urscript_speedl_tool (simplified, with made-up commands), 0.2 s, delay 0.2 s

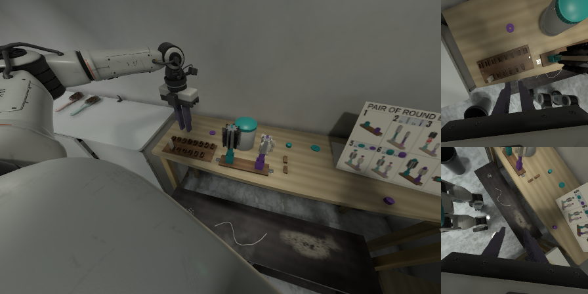R 437 248 52, -16 96 24, 84 0 55, 51. L -143 390 491, 0 100 0, 91 0 -42, 21. Base. Head 38 46. Camera 576, 0 72 70, 100 0 0

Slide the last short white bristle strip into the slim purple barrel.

right: speedl(in_tool([0.000, 0.000, 0.000, 0.00, 0.00, 0.00]), a=5)
right: rq_move(154)
left: speedl(in_tool([-0.013, -0.197, 0.148, 0.03, 0.02, -0.30]), a=5)
left: rq_move(212)
set_base([0.000, 0.000, 0.00])
set_head([0.00, 0.00])
